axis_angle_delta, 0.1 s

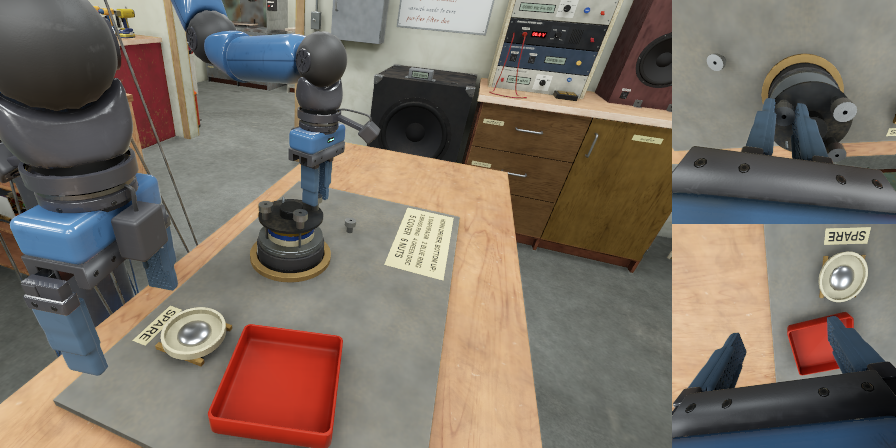R 438 -465 1029, 0 0 -100, 0 100 0, 94. L 531 -99 988, 0 0 -100, -40 -92 0, 23. Base. Camera 655 -673 1287, -12 84 -52, 98 18 7

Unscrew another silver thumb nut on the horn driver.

right position: 0.0 0.0 0.0
left position: 0.0 0.1 0.1; rotation: 0.00 0.01 1.00 2.0; gripper: 0.0
base: 0.0 0.0 0.0
